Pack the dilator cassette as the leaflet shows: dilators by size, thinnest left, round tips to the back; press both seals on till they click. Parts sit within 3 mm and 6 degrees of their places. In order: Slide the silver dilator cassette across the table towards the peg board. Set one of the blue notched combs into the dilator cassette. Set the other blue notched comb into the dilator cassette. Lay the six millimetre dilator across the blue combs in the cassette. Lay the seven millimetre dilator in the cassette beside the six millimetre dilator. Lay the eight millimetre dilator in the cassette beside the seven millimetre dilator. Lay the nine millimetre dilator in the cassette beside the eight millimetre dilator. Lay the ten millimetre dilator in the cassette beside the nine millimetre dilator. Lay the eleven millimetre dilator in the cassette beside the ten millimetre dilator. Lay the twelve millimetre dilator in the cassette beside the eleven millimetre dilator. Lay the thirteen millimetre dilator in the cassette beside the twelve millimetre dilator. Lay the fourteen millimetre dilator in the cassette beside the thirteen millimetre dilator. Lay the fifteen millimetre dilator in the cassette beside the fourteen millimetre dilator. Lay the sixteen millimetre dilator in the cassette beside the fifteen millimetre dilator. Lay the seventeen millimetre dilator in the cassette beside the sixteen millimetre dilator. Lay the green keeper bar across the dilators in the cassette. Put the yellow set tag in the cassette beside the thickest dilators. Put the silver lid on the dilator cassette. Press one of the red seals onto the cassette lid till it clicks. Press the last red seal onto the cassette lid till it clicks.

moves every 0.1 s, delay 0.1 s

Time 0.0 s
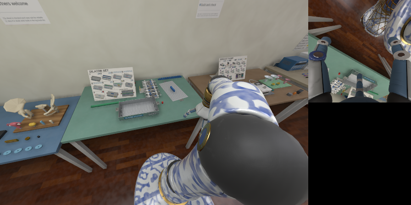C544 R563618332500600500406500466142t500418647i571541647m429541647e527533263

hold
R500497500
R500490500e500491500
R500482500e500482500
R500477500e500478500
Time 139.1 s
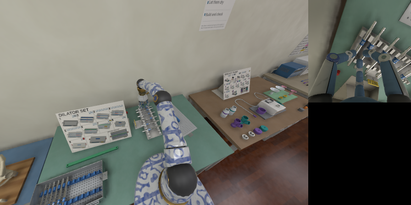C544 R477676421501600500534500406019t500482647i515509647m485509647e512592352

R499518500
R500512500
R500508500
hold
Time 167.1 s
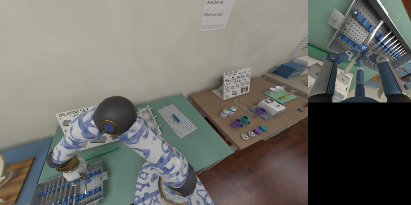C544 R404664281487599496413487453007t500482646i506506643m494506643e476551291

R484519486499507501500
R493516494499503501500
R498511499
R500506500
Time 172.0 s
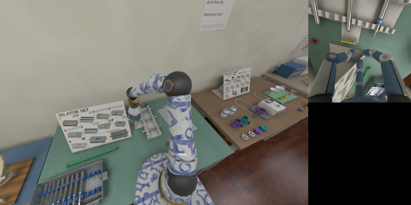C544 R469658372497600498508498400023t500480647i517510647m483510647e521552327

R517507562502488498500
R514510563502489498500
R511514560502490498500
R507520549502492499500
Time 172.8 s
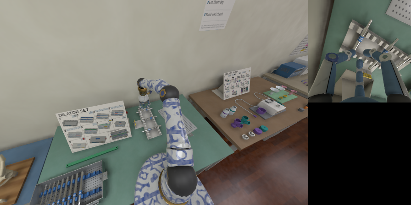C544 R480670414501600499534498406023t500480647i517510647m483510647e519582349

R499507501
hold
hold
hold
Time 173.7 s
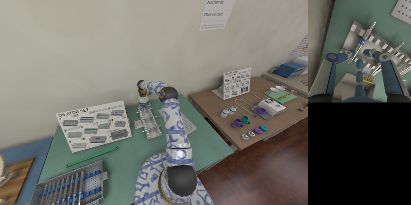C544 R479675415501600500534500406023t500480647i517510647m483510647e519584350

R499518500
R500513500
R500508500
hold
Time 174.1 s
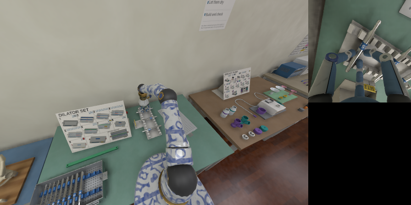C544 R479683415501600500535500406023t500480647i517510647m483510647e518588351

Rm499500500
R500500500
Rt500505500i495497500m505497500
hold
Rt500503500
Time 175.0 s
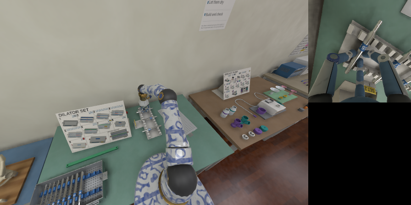C544 R479684415501600500535500406015t500482647i512508646m488508646e518589351

Rt500519490i489489492m510488492
Rt500517491i488490491m512489491
hold
hold
R500486500
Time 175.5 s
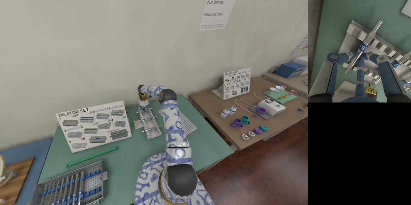C544 R479684415501600500535500406008t500482647i506507643m494507643e518589351

R500473499
R501462493500501500500
R502458485500503500500
R504461470500506500500
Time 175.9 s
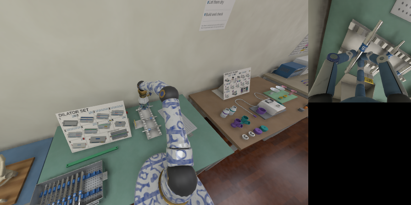C544 R479672413501600501534500406008t500482647i506507643m494507643e519583349

R506469455499509501500
R507478445499511502500
R505484440498513502500
R502489437498514501500
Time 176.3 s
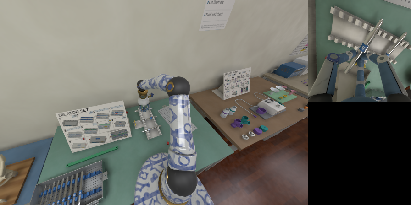C544 R481661393499600501520501402008t500482647i506507643m494507643e525563338

R499491436498515501500
R494493436497516502500
R490494437497517502500
R483497439497518501500
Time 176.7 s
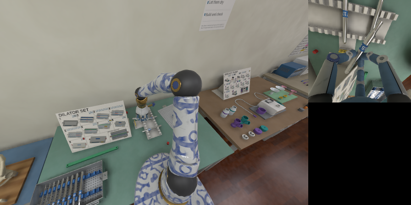C544 R480658367497600500498500400008t500482647i506507643m494507643e526548321

R477499440497519501500
R470501444497519502500
R466502447497518502500
R462504450497518501500
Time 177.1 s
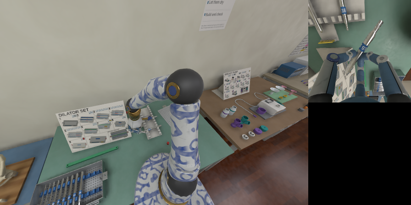C544 R469658342494600499471497404008t500482647i506507643m494507643e520540307

R459505452497519501500
R456505453497519502500
R455505453497518502500
R455505455497517502500
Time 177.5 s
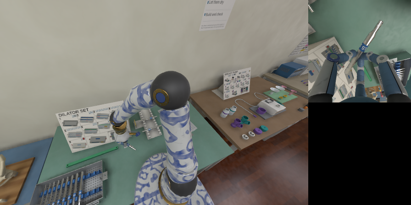C544 R451660322492600498446494416008t500482647i506507643m494507643e511539303

R455505456497517502500
R455504456497518502500
R455504455497518501500
R455504456496517501500
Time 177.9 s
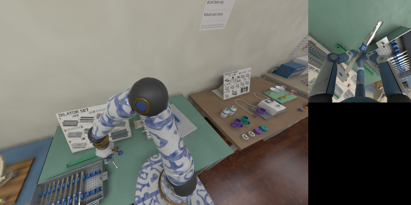C544 R432662304490599497427490433008t500482647i506507643m494507643e498542300

R454504456496517502500
R455504457497517502500
R457507458498516502500
R465512466498513502500
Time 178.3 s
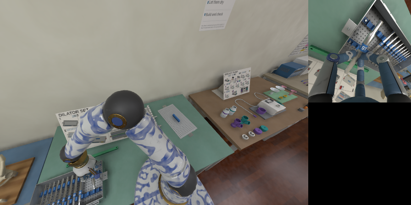C544 R413664285487599496412487453008t500482647i506507643m494507643e483547294

R475517476498509501500
R487516488499505501500
R495514495
R498509499
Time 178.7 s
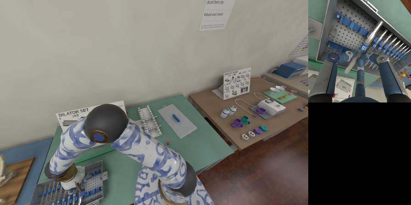C544 R403671276486599496408485464008t500482647i506507643m494507643e472554289

R500506500
R500502500
hold
hold
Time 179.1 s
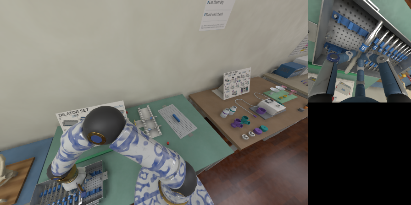C544 R403674276485599496408485464008t500482647i506507643m494507643e470556289

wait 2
R501508499501500501500
R501516498503500502500
R501519498
R501517499
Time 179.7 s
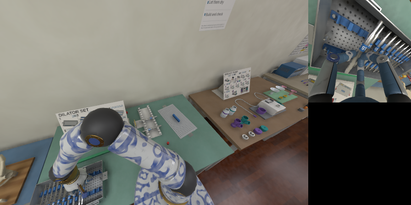C544 R403677276484599498408484464008t500482647i506507643m494507643e468557287

R501513500
R501508500
R501503500
Rt500517492i489490492
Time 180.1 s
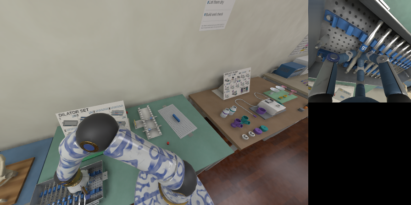C544 R403683276484599498408484464008t500482647i506507643m494507643e465560286

Rt500512494i494493495m506493495
R501500501t500504498i504499501m496499501
Rt500497500i511503503m489503503
Rt500497500i513503504m487503503
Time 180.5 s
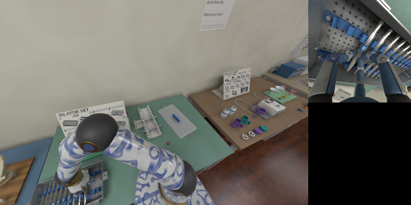C544 R403684276484599498408484464009t500482647i506508643m493508644e465560286

Rt500497500i513503503m487503503
Ri510502502m491502502
R500497500t500500499
R500487499t500501500i505501501
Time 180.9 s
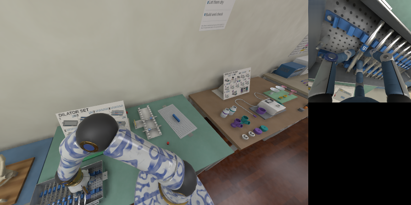C544 R404684276484599498408484464027t500479647i518511646m481511647e465560286

R500475500i503500501
R501466501500501500500i498500500m502500499
R502463502i496499499m504499499
R508465508500504499500i495499499
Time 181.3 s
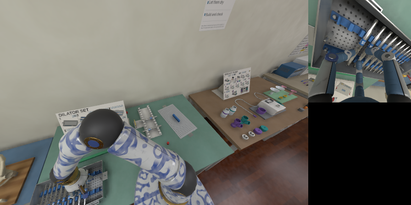C544 R404674276483599498408484464031t500480647i523511647m478511647e470555286

R516469516499508498500
R528479527498513498500
R537490537497517497500
R542497542497520497500
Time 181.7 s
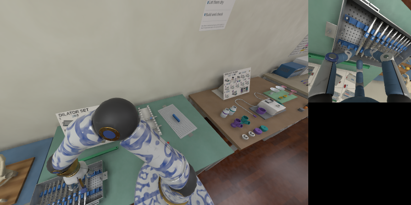C544 R411662283484599499404485475025t500480647i518510646m482510646e481547288

R544500545498522497500
R545501545498522496500
R545502545498521496500
R545502545498521497500
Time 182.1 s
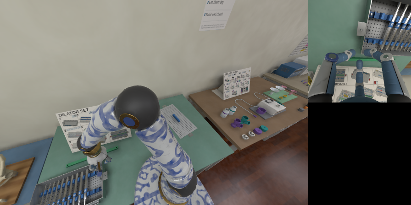C544 R429661301488599499401488506025t500480647i518510646m482510646e493541291

R545501545498522497500
R546501544499522496500
R545501544499522496500
R545502545499522496500
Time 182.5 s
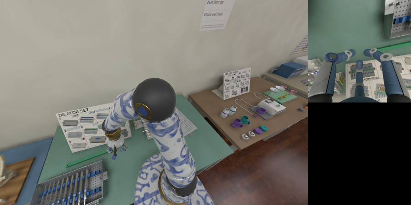C544 R449662319491600499408492537025t500480647i518510646m482510646e502539294

R545502545499522497500
R545502545500522497500
R545501545500521497500
R545501545500521496500
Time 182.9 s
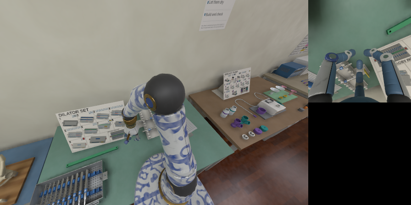C544 R468663338495600499424496565025t500480647i518510646m482510646e507539299

R545502544500522496500
R544503544501522497500
R542506542501520497500
R534513533501516497500
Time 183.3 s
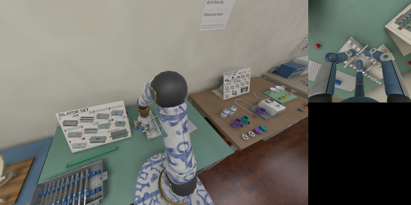C544 R488663357499600500449500586025t500480647i518510646m482510646e510541307

R523518523501511498500
R512518513501506499500
R505515506
R501511502
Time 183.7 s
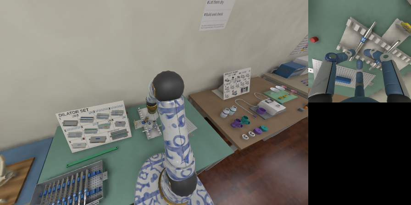C544 R499670367501600500465501594025t500480647i518510646m482510646e511546316

R500507500
hold
hold
hold
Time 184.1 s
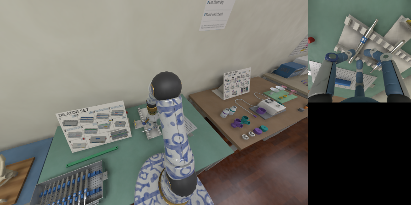C544 R499673368501600500465500594025t500480647i518510646m482510646e510548318

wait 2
R499510500
R498520499501501501500
R498522500
R500518500
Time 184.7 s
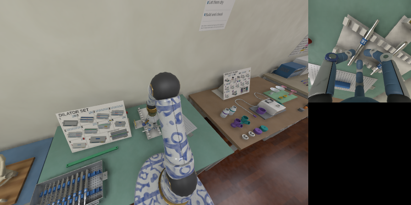C544 R499677368501600501465500594025t500480647i518510646m482510646e509549321

R500513499
R500509499
hold
R500501500
